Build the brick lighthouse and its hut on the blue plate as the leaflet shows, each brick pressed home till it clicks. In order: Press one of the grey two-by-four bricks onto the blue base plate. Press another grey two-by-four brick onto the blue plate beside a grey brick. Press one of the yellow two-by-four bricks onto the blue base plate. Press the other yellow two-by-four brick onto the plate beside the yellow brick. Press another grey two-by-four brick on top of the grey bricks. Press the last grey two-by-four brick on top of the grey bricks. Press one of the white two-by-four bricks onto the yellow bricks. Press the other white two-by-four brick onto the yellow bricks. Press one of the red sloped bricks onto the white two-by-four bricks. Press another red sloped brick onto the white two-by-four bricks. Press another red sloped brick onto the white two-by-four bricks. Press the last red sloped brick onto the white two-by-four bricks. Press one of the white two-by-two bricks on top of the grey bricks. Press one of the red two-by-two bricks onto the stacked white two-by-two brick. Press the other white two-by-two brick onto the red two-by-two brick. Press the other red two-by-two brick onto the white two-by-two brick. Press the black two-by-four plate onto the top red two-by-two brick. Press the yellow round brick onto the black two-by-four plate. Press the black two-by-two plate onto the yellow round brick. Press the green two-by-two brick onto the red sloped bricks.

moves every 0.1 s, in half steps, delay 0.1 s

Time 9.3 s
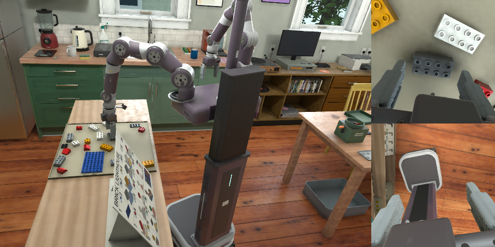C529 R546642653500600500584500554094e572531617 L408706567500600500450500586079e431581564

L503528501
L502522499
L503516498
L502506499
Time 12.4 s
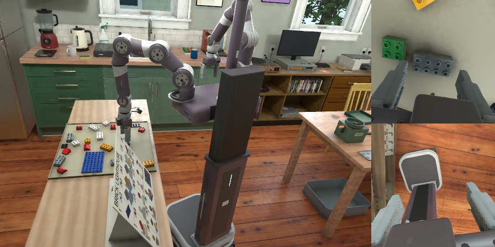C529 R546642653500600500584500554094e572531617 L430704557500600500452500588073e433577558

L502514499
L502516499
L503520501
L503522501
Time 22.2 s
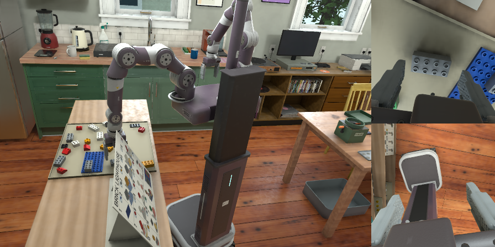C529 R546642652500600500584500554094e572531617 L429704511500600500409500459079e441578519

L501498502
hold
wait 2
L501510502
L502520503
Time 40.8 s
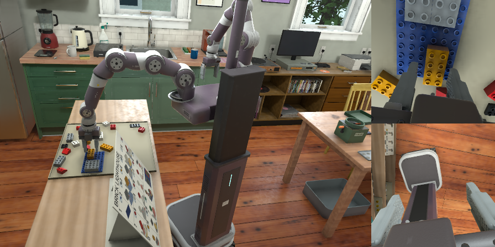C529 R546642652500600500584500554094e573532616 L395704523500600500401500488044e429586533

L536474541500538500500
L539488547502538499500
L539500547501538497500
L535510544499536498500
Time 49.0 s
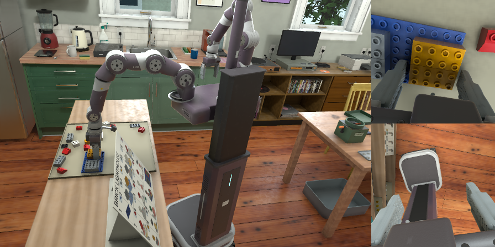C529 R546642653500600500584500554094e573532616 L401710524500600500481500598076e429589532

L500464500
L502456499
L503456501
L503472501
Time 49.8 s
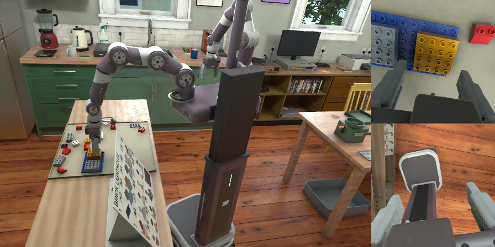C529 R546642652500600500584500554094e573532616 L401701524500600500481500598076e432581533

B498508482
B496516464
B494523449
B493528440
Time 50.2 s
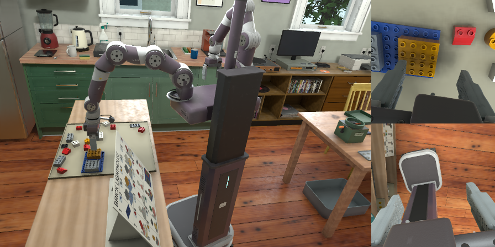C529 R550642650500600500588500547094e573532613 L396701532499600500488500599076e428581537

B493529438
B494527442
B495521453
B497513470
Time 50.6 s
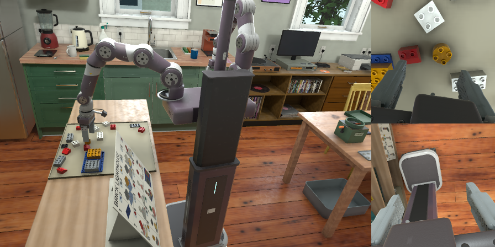C529 R554641639500600501595500531094e572532599 L383702550500600500505500600076e416581550

hold
hold
hold
hold
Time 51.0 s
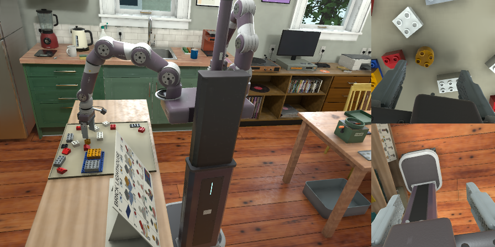C529 R557642638500600500596500528094e572532596 L382701555500600500509500600076e413581555

hold
hold
hold
hold
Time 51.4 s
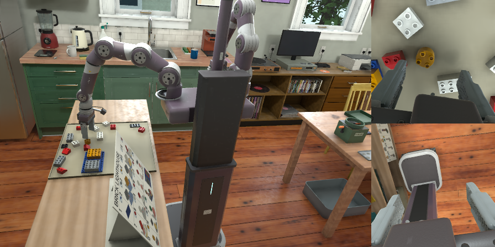C529 R556642638500600500596500528094e572532596 L381701555500600500509500600076e413581555

L500482500500504500500
L494470501500508500500
L485470502500516500500
L476478503500526500500
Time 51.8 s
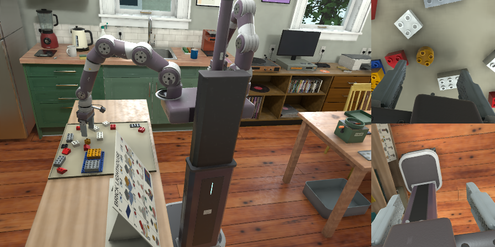C529 R556642638500600500596500528094e572532596 L380698555500600500513500599076e414579555

L474486504500532500500
L473490505500536500500
L474494504500536500500
L476498503498536501470
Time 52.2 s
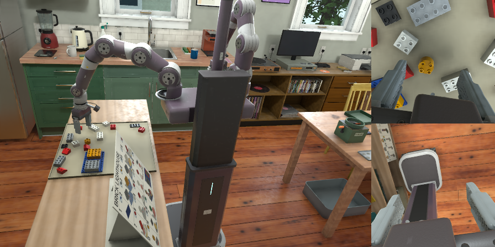C529 R556642638500600500596500528094e572532596 L374695556500600500536500593076e413579555

L473498502498536501500
L473500502500534500500
L473502505501536502500
L474504504501536502500
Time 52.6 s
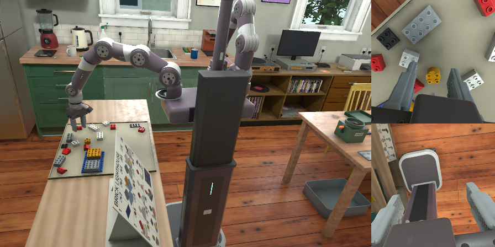C529 R556642638500600500596500528094e572532596 L368695556500600500560500580046e412582556

L474504504500536500500
L476506503498534501500
L476508503498536501500
L476508503501536502500
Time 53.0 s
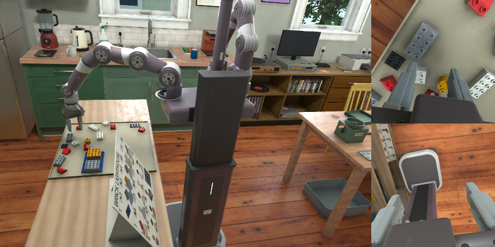C529 R556642638500600500596500528094e572532596 L362697557500600500579500562046e410588556

L476510503501536502500
L478510502500534500500
L479514503498534501500
L481518504499530503500
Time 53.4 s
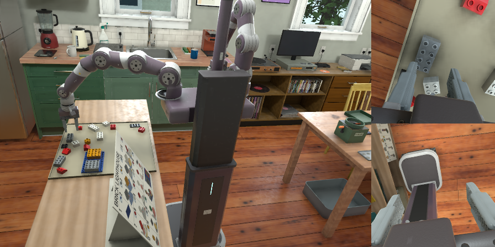C529 R556642638500600500596500528094e572532596 L357700557501600500592499539046e408594557

L487520501501522502500
L493520500500512500500
L497512499500504500500
hold
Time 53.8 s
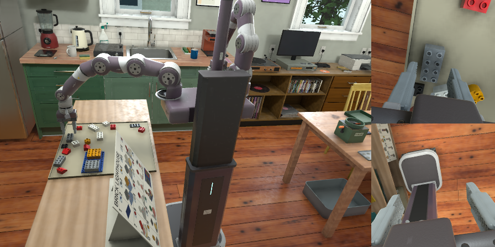C529 R556642638500600500596500528094e572532596 L354704558501600500597499525046e407601557

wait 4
L502496499
hold
hold
hold
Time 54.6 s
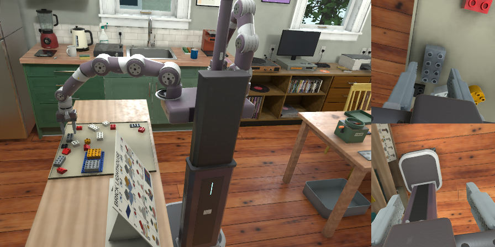C529 R556642638500600500596500528094e572532596 L354704558500600500597500526046e407602557

L502508496
L504520495
L504528495
L502528499
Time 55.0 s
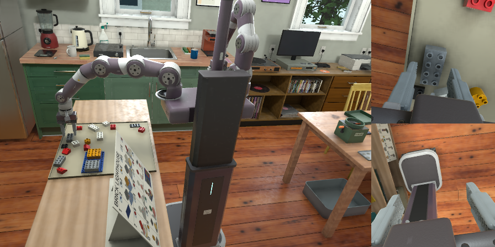C529 R556642638500600500596500528094e572532596 L354707557500600500597500526046e407604557

L502520499
L502514499
hold
hold
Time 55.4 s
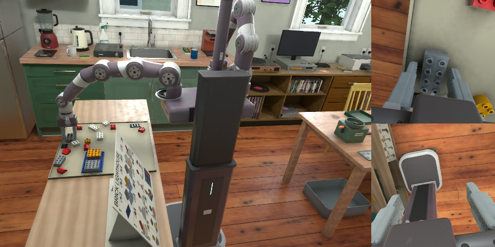C529 R556642638500600500596500528094e572532596 L354712557500600500597500526046e407609556

hold
L503498501500500500460
L503498501500500500460
L502498499500500500465
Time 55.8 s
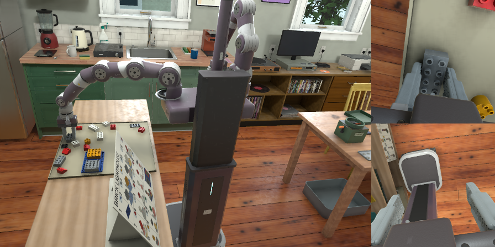C529 R556642638500600500596500528094e572532596 L354712557500600500597500526030e407609556

hold
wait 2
L505482497501498502500
L509464492501494502500
L519452482500482500500
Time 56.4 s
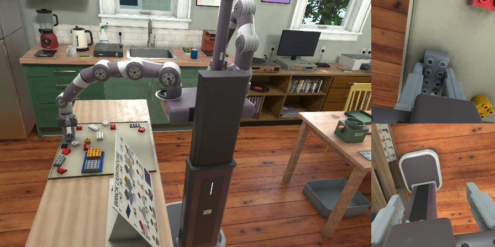C529 R556642638500600500596500528094e572532596 L354711557500600500597500526030e407608556

L531454470499472498500
L535456461500466500500
L539464456499464498500
L541468455499464498500
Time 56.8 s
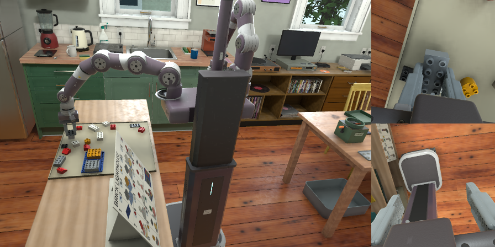C529 R556642638500600500596500528094e572532596 L359702551499600500590501543030e408594553

L541472455501464497500
L543476454502464499500
L542476452500462500500
L544480453499462498500
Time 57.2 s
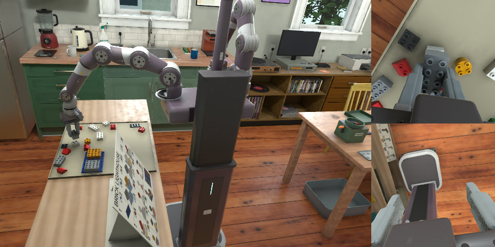C529 R556642638500600500596500528094e572532596 L367696542499600500576500565030e412584547

L544482453499464498500
L544484453500464500500
L543484451500464500500
L543486451499464498500
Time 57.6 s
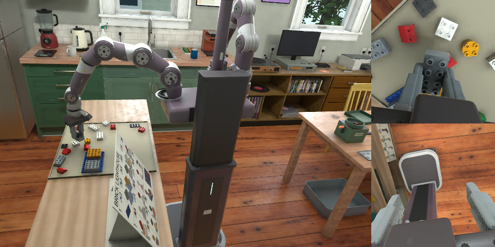C529 R556642638500600500596500528094e572532596 L376692532499600500555500583030e416577540

L543488451499464498500
L543492451500464500500
L546494452500462500500
L543496451500464500500
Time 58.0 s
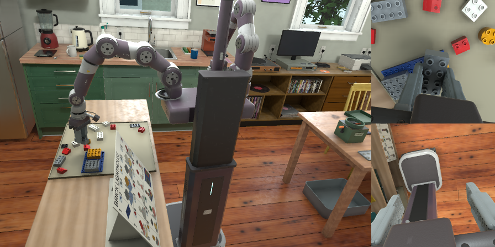C529 R556642638500600500596500528094e572532596 L385690522500600500531500595030e420573533

L544498453499464498500
L544504453499464498500
L544510453500464500500
L537516457500466500500
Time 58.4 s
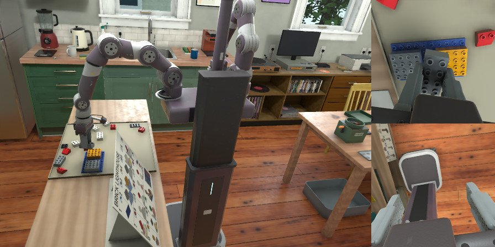C529 R556642638500600500596500528094e572532596 L395691511500600500504500600030e424571526

L533522465500470500500
L524528477500480500500
L513528487498490501500
L506518494497496499500
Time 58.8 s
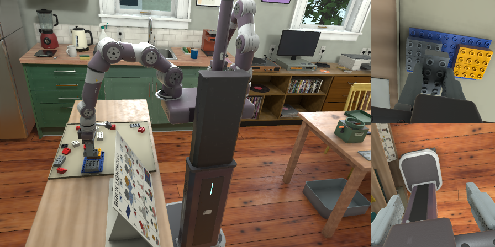C529 R556642638500600500596500528094e572532596 L401695504500600501483499599030e426574519

hold
L501498502500500500500
hold
hold
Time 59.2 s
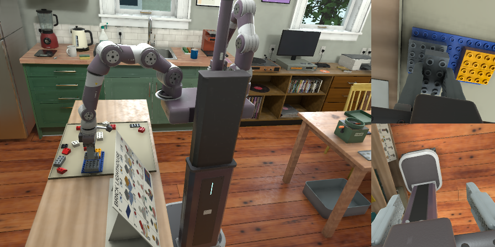C529 R556642638500600500596500528094e572532596 L402698503500600500481500598030e426576518

L502510503
L501520506
L500524504
L501522502
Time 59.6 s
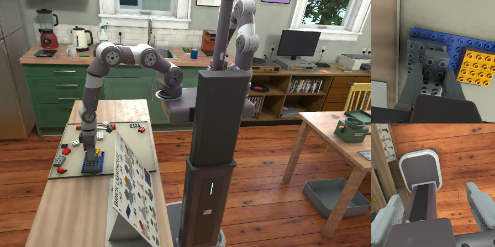C529 R556642638500600500596500528094e572532596 L402700503500600500481500598030e425578518

L503516501
L504510502
L501504502
L498500501
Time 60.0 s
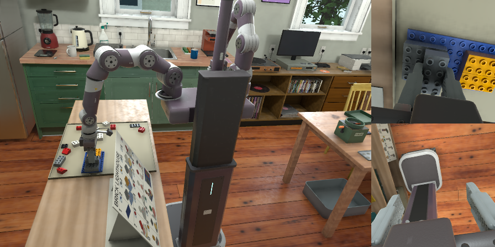C529 R556642638500600500596500528094e572532596 L402704504500600500481500598030e424582517

L500500500
L502500499500498500500
L502506499
L503510501
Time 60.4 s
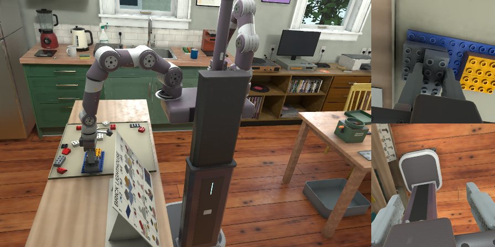C529 R556642638500600500596500528094e572532596 L401705504500600500481500598030e424582517

L503516501
L503522501
L503524501
L503522501
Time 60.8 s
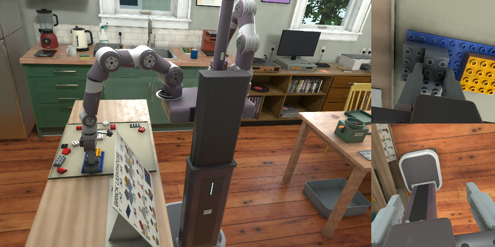C529 R557642638500600500596500528094e572532596 L401705504499600500481500598030e423583517

L503522501500500500500
hold
hold
L503510501
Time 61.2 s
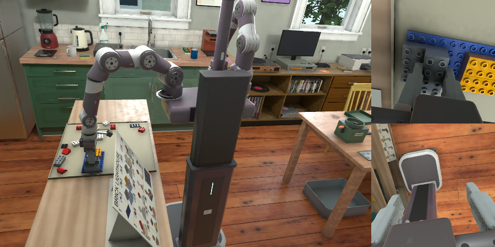C529 R557642638500600500596500528094e572532596 L401705504500600500481500598030e423584517

L503500501500500500514
L503498501
hold
L504494502
